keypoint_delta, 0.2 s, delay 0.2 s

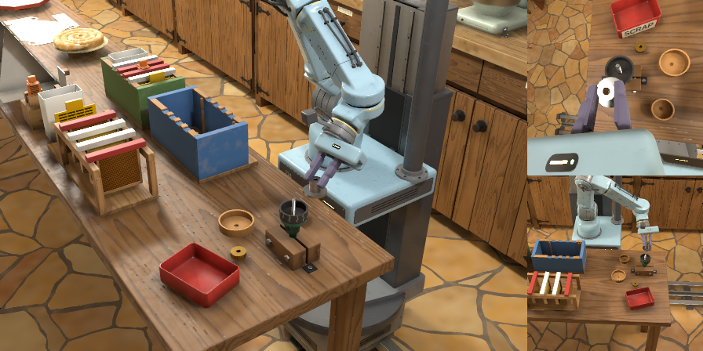R 98 666 1051, -54 65 -54, -71 0 71, 23. Base. Camera 1657, 0 53 85, 100 0 0

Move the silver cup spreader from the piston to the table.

R541577525495500507525500472 B500500500
